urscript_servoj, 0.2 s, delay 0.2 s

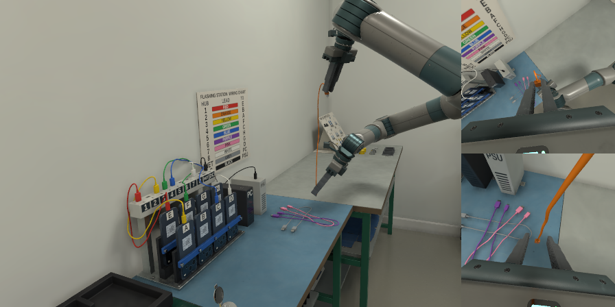R joints 65 36 -87 115 -148 79 -101, 645 -123 76, 57 6 -82, 9 -100 -1, 46. L joints 126 9 -92 91 -75 78 -126, 592 -106 515, 36 -21 -91, -50 -87 0, 16. Torso joints 704. Base. Camera 248 1283 566, 49 -84 -21, -87 -49 -5
servoj([1.1314, 0.6236, -1.5177, 2.0145, -2.5801, 1.3794, -1.7663]) # right
rq_move(163) # right
servoj([2.1916, 0.1657, -1.6108, 1.5931, -1.3057, 1.3542, -2.2040]) # left
rq_move(223) # left
set_torso([0.704])
set_base([0.000, 0.000, 0.0000])

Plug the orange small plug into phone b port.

servoj([1.1109, 0.6509, -1.5233, 2.0480, -2.6309, 1.3402, -1.7622]) # right
rq_move(243) # right
rq_move(255) # left
